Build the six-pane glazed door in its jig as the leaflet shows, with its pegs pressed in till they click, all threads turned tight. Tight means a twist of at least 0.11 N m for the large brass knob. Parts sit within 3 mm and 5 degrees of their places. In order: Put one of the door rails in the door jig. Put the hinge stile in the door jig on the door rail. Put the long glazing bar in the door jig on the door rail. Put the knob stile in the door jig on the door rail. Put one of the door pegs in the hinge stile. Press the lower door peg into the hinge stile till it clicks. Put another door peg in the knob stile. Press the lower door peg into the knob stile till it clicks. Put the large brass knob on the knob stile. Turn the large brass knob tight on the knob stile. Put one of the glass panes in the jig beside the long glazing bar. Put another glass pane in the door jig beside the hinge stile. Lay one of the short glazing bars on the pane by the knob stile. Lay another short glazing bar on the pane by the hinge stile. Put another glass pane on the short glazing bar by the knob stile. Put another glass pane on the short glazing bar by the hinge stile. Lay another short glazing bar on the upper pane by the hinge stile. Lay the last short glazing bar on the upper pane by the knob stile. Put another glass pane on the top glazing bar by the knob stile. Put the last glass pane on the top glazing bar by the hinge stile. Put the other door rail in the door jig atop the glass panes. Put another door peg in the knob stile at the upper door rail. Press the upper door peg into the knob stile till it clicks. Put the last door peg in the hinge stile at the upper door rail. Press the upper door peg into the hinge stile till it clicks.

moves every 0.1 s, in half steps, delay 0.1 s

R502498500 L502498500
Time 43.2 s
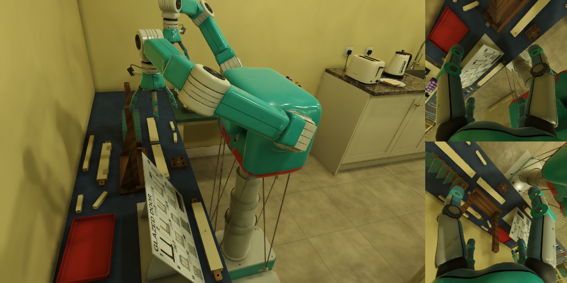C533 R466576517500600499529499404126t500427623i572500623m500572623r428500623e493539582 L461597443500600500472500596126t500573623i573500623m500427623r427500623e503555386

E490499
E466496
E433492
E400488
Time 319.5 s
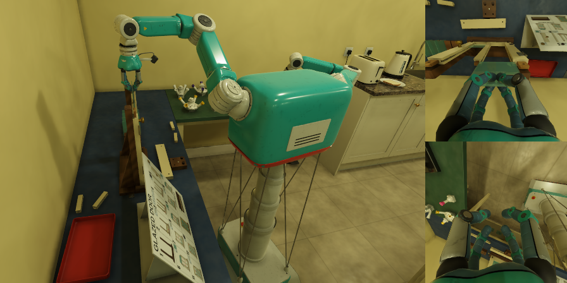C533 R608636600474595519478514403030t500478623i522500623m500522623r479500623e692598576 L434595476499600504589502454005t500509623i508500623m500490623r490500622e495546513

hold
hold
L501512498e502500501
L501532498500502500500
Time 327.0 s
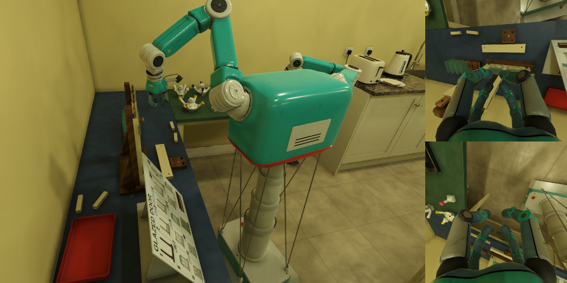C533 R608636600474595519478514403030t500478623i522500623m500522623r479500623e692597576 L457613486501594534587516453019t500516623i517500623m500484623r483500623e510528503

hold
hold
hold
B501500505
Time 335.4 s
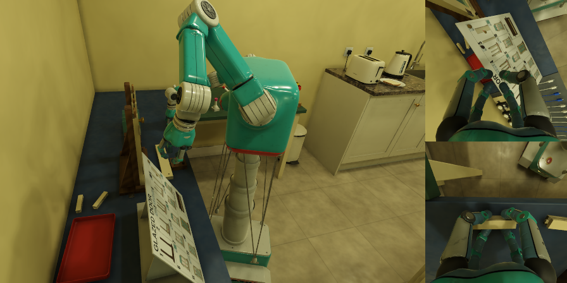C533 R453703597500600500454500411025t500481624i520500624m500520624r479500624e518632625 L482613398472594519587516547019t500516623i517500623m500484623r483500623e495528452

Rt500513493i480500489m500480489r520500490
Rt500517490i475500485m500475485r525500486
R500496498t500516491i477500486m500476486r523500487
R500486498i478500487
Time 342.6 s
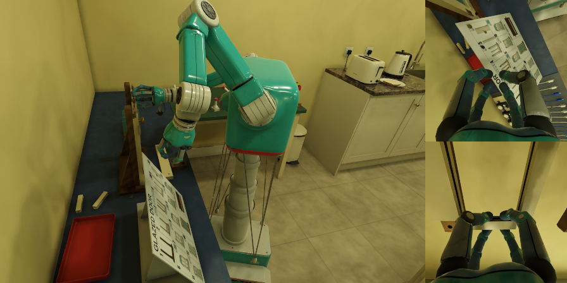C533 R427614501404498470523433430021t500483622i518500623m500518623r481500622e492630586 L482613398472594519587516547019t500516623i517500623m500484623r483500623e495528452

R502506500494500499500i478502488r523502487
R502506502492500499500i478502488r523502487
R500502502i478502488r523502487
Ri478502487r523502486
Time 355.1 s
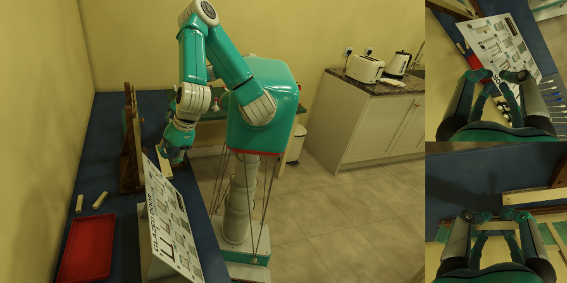C533 R456667548457589486452464420022t500483621i518500622m500518622r482500622e508622622 L482613398472594519587516547019t500516623i517500623m500484623r483500623e495528452

R482428425489500533500
R482430423489500533500
R484428423489500533500
R484428427491500533500t500513494i478501488m501477487r521501488
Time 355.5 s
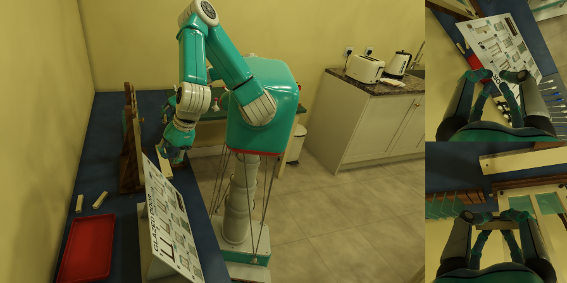C533 R451652532437575480463447423022t500483621i518500622m500518622r482500622e501624612 L482613398472594519587516547019t500516623i517500623m500484623r483500623e495528452

R486426427491500533500e462494444
R488426427491500533500
R488426427491500533500
R488426427491500533500
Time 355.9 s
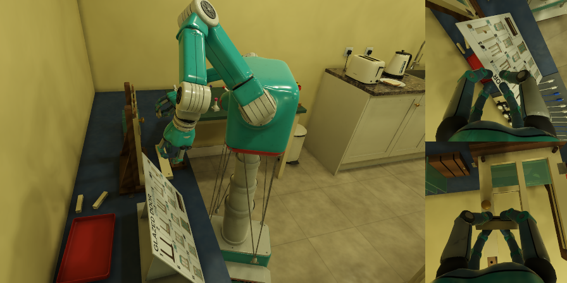C533 R448636516420555476477435427022t500483622i518500622m500518622r482500622e493623599 L482613398472594519587516547019t500516623i517500623m500484623r483500623e495528452

R490426427491500533500
R490426427491500533500t500513493i478501488m501477487r521501488
R490428427492500535500i478501488m501477487r521501488e475480432
R489432431492500535500i478501488m501477487r521501488e477474438
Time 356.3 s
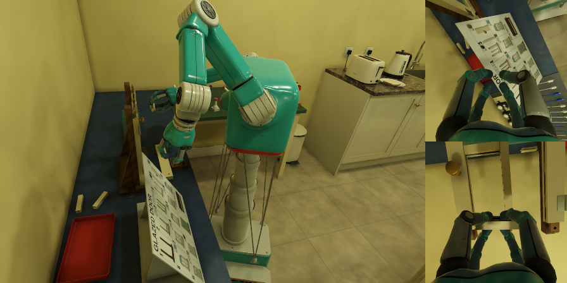C533 R445620500409532473494427431022t500483622i518500622m500518622r482500622e487620584 L482613398472594519587516547019t500516623i517500623m500484623r483500623e495528452

R487436433492500535500i478501488m501477487r521501488
R488444439492500535500i478501488m501477487r521501488
R486456447491500533500i478501488m501477487r521501488
R483466456493500527500i478501488m502477487r521501488
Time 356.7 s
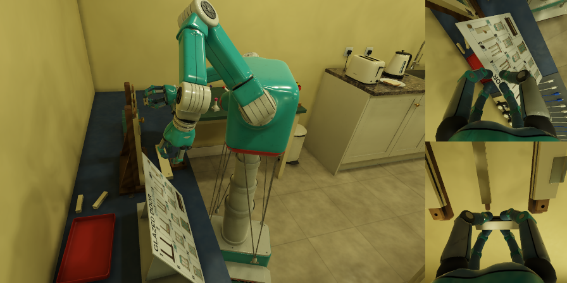C533 R441607487404507472513424436022t500483622i518500622m500518622r482500622e484616572 L482613398472594519587516547019t500516623i517500623m500484623r483500623e495528452

R480480466497500514500i478501488m502477487r521501488
R479492476499500506500i478501488m502477487r521501488
R489498487i478501488m502477487r521501488
R498498496500500500500i478501488m502477487r521501488
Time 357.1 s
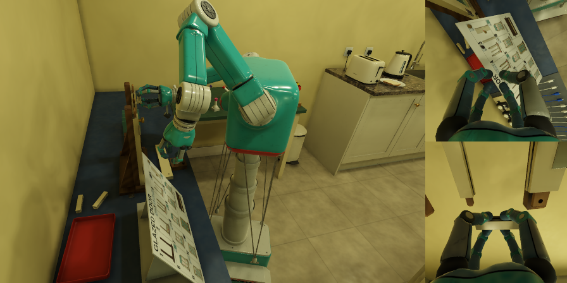C533 R437605481404499472519424437022t500483622i518500622m500518622r482500622e484615568 L482613398472594519587516547019t500516623i517500623m500484623r483500623e495528452

Ri478501488m502477487r521501488
Ri478501488m502477487r521501488
Ri478501488m502477487r521501488
Ri478501488m502477487r521501488
Ri478502488m502477487r521502488
Ri478502488m502477487r521502488
R500498500i478502488m502477487r521502488
R494506497i478502488m502477487r521502488
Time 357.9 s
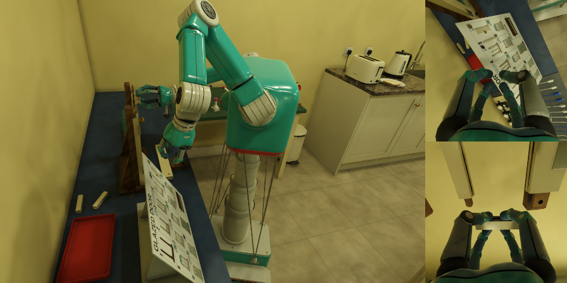C533 R437605481404500472518424437022t500483622i518500622m500518622r482500622e484615567 L482613398472594519587516547019t500516623i517500623m500484623r483500623e495528452

R485514494i478502488m502477487r521502488
R483518492500502500500i478502488m502477487r521502488e501502492
R485522494i478502488m502477487r521502488e501502492
R493522495i478502488m502477487r521502488
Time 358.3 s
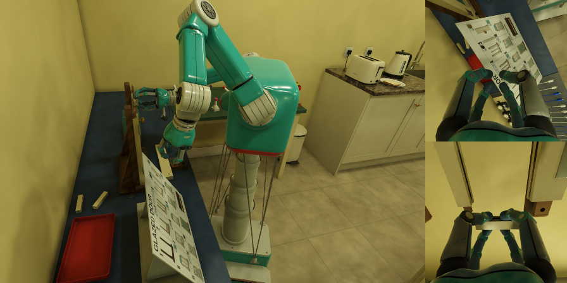C533 R434609480404500473518424437022t500483622i518500622m500518622r482500622e484616566 L482613398472594519587516547019t500516623i517500623m500484623r483500623e495528452

R500520498i478502488m502477487r521502488
R502512500i478502488m502477487r521502488
Ri478502488m502477487r521502488
R502498500i478502488m502477487r521502488
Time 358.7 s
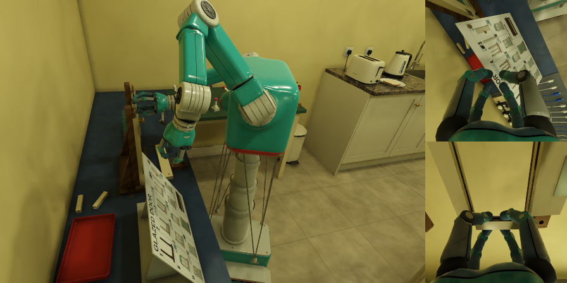C533 R433613480404500473518424437022t500483622i518500622m500518622r482500622e485618566 L482613398472594519587516547019t500516623i517500623m500484623r483500623e495528452

Ri478502488m502477487r521502488
Ri478502488m502477487r521502488
Ri478502488m502477487r521502488
Ri478502488m502477487r521502488
Ri478502488m503477487r521502488
Ri478502488m503477487r521502488
R500498502500498500500i478502488m503477487r521502488
Ri478502488m503477487r521502488
R500502502500498500500i478502488m503477487r521502488
R500504500i478502488m503477487r521502488
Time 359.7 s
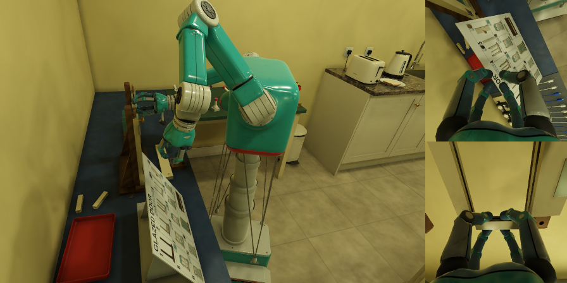C533 R433613480404500472518424437022t500483622i518500622m500518622r482500622e485618567 L482613398472594519587516547019t500516623i517500623m500484623r483500623e495528452

R500504502502500500500i478502488m503477487r521502488
R500502504502500502500i478502488m503477487r521502488
R500504504504500502500i478502488m503477487r521502488
R502504502504500502500i478502488m503477488r521502488
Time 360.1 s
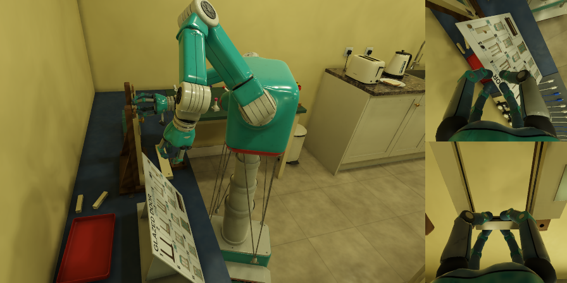C533 R433614480404499472519425436022t500483622i518500622m500518622r482500622e485618567 L482613398472594519587516547019t500516623i517500623m500484623r483500623e495528452

R502506498506500501500i478502488m503477488r521502488
R502506498506500501500i478502488m503477487r521502488
R504502498504500502500i478502488m503477487r521502488
Ri478502488m503477487r521502488
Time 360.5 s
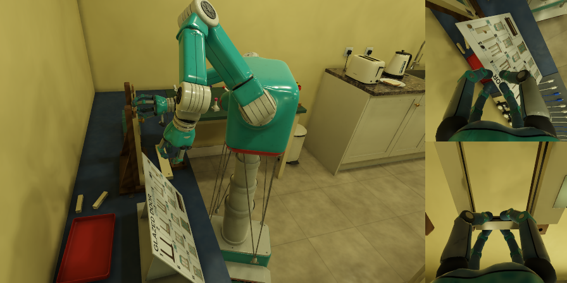C533 R433616480404500472520428434022t500483622i518500622m500518623r482500622e485618567 L482613398472594519587516547019t500516623i517500623m500484623r483500623e495528452

Ri478502488m503477487r521502488
Ri478502488m503477487r521502488
R502500500i478502488m503477487r521502488
R502512500i478502488m503477487r521502488
R502528500i478502488m503477487r521502488
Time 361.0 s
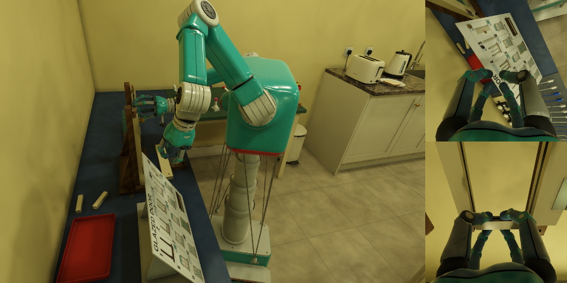C533 R433617480404500472520428433022t500483622i518500622m500518623r482500622e485619567 L482613398472594519587516547019t500516623i517500623m500484623r483500623e495528452

R500546500i478502488m503477487r521502488
R500562500i478502488m503477487r521502488e512528499
R502570500i478502488m503477487r521502488e514528497
R502572500i478502488m503477487r521502488e516532496
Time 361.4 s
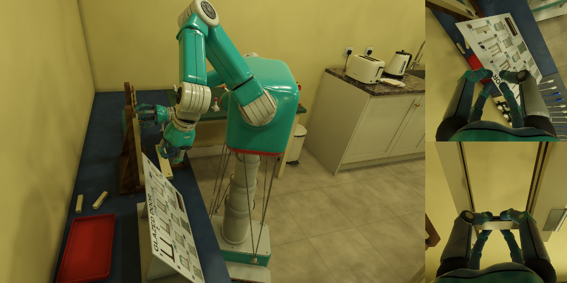C533 R432630480404500472520428433022t500483622i518500622m500518623r482500622e488625567 L482613398472594519587516547019t500516623i517500623m500484623r483500623e495528452

R502572500i478503488m503477487r521502488e517534494
R502570500i478503488m503477487r521502488e519534492
R502570500i478503488m503477487r521503488e521532490
R502572500502500500500i478503488m503477487r521503488e521532488
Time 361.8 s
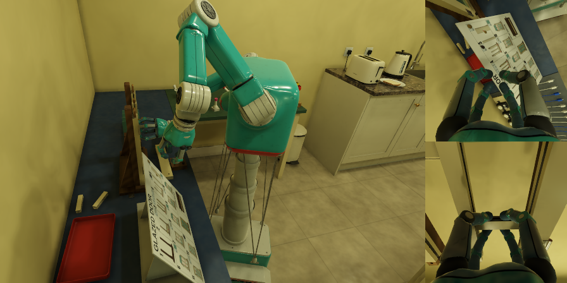C533 R432644480404499472520428433022t500483622i518500622m500518623r482500622e491630566 L482613398472594519587516547019t500516623i517500623m500484623r483500623e495528452

R502566500i478503488m503477487r521503488e519528486
R502556500t501512494i478503488m503477487r521503488e517524486
R502542500i478503488m503477487r521503488e515520488
R500530500i478503488m503477486r521503488e509512491
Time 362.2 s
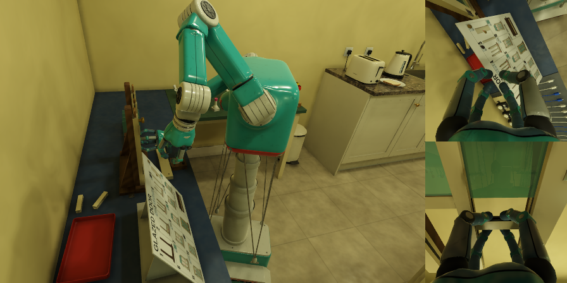C533 R432658480404500472520429433022t500483622i518500622m500518623r482500622e495636563 L482613398472594519587516547019t500516623i517500623m500484623r483500623e495528452

R500516500i478503488m503477486r521503488
Ri478503488m503477486r521503488
Rt501512494i478503488m503477487r521503488
Rt501512494i478503488m503477487r521503489
Rt500509496i483502492m502482491r516502492
Rt500503499i494501498m501494498r506501498
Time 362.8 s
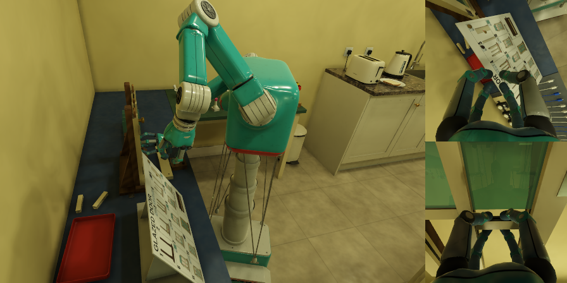C533 R432661480404500472520429433022t500483622i518500622m500518623r482500622e496638562 L482613398472594519587516547019t500516623i517500623m500484623r483500623e495528452

Rt500499500i501500500m500501500r499500500
R502496500t500498500i502500500m500502500r498500500
Rt500497500i503500500m500503500r497500500
Rt500497500i503500500m500503500r497500500
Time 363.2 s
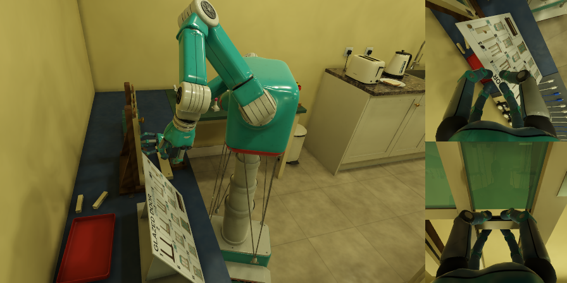C533 R432661480404500472520429432026t500480622i520500623m500520623r480500622e496638562 L482613398472594519587516547019t500516623i517500623m500484623r483500623e495528452

Ri503500500
hold
hold
hold
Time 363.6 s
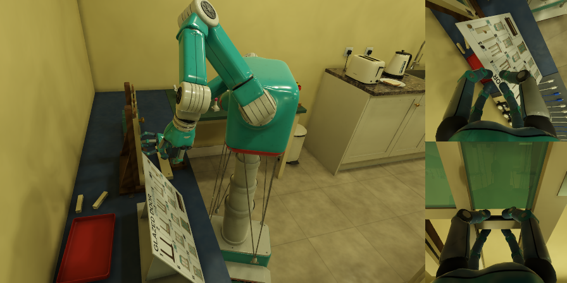C533 R432661480404500472520429432031t500478622i523500623m500523623r477500623e496638562 L482613398472594519587516547019t500516623i517500623m500484623r483500623e495528452

hold
R502496498
R504496498
R508498499
R512500503
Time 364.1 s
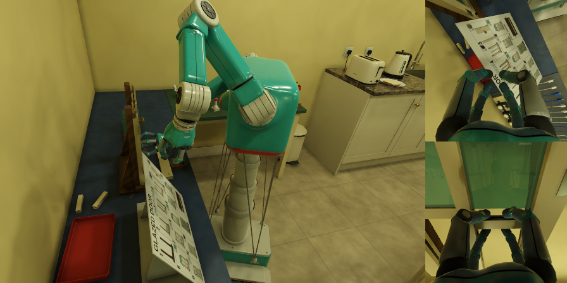C533 R433661480404500472520429433032t500478622i523500623m500523623r477500623e496638562 L482613398472594519587516547019t500516623i517500623m500484623r483500623e495528452

R513504505
R510508503i501500500m500502500
R508514501t500499500r499500500
R504520500t500498500
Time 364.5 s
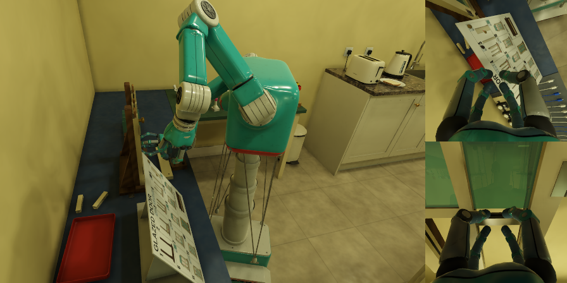C533 R435662481404500472520429432032t500478622i523500623m500523623r477500623e497639563 L482613398472594519587516547019t500516623i517500623m500484623r483500623e495528452

R502522500i501500500r498500500
R502518500
R506506501
R512494503
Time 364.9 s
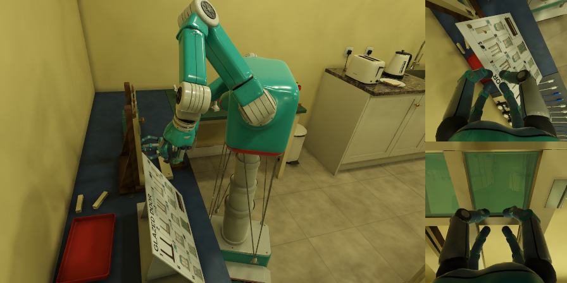C533 R435667481404500472520429432035t500476622i524500623m500525623r476500623e499641561 L482613398472594519587516547019t500516623i517500623m500484623r483500623e495528452

R527492509t500499501
R537494512e504506518
R539496512e504506516
R533496509e503506512
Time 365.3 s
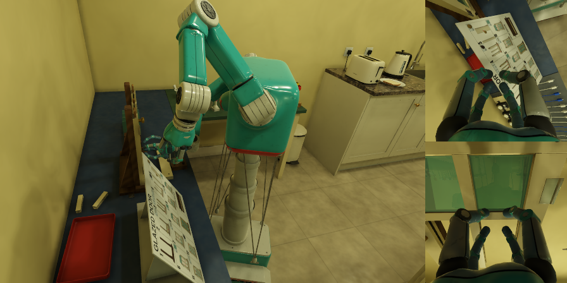C533 R441666482404500472520429432036t500475623i525500623m500525623r475500623e500642565 L482613398472594519587516547019t500516623i517500623m500484623r483500623e495528452

R519498506
hold
hold
hold
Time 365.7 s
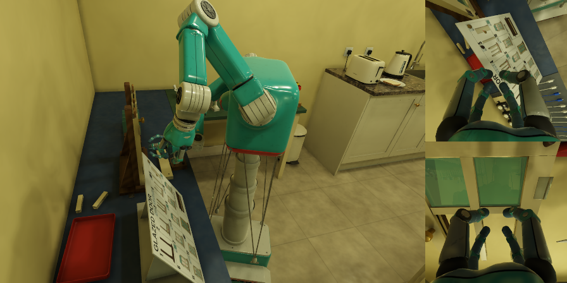C533 R444667483404500472520429432036t500475623i525500623m500525623r475500623e500643566 L482613398472594519587516547019t500516623i517500623m500484623r483500623e495528452

hold
R502494502496500496500t500506500i495500500m500495500r504500501
R505494510493502491500
R507496529490502481500r504500500
R509496549487502475500t500503499i496500499m500496499r505500499
R514494573485502471500t500500499i499500500m500499500r502500500e500496580
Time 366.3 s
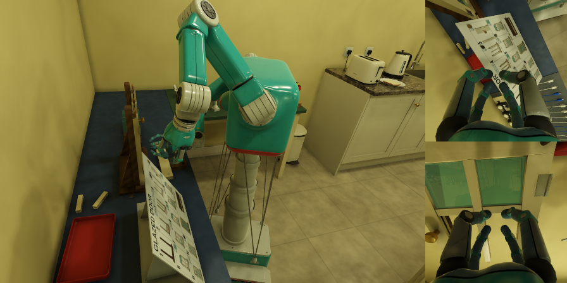C533 R445666488404508473512424437026t500480623i520500623m500520623r478500623e500643573 L482613398472594519587516547019t500516623i517500623m500484623r483500623e495528452

R520494590483504470500e506492596
R524496598483506468500t500499500e517492601
R530496597483508468500e526492596
R534494593481510470500e530490591
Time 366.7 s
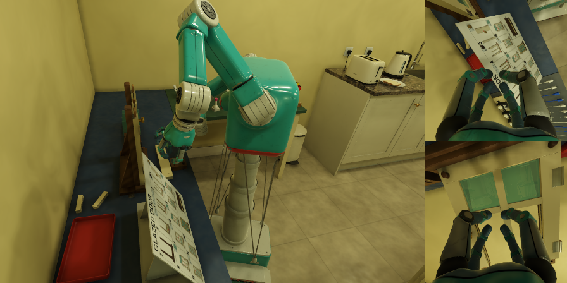C533 R449666504407524474494416445026t500480623i520500623m500520623r480500623e502642589 L482613398472594519587516547019t500516623i517500623m500484623r483500623e495528452

R537496589481512470500e533488583
R539498580483512470500e536488575
R540500572483512470500e537486564
R539502562483514470500e534488555
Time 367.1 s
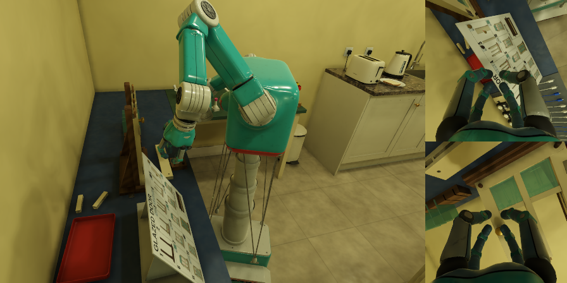C533 R457666523412542476470414459026t500480623i520500623m500520623r480500623e509639608 L482613398472594519587516547019t500516623i517500623m500484623r483500623e495528452

R538504556485516471500e533488547
R535506549485516471500e530490539
R530506541485516471500
R523504530485516473500
